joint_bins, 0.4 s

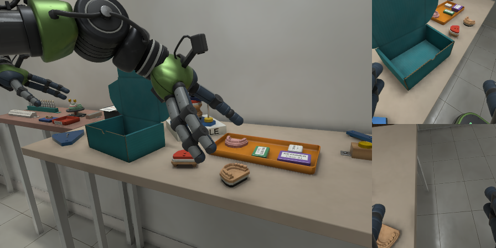R joints 20 -18 110 -22 -38 150, 414 -461 168, 6 -70 -71, -100 -7 0, 126, tips 0 -75 146, 12 74 147, -12 74 147. L joints 10 -9 101 63 -111 16, 441 88 189, 46 -68 -57, -83 -56 0, 126, tips 0 75 145, 12 -74 147, -12 -74 147. Torso joints 827. Base. Camera 93 -613 287, 79 54 -29, 55 -84 -6

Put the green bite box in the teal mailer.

129 129 126 130 129 126 255 128 128 128 128 128 128 128 128 128 126 129 128 128 129 129 255 128 128 128 128 128 128 128 128 128 128 135 117 135
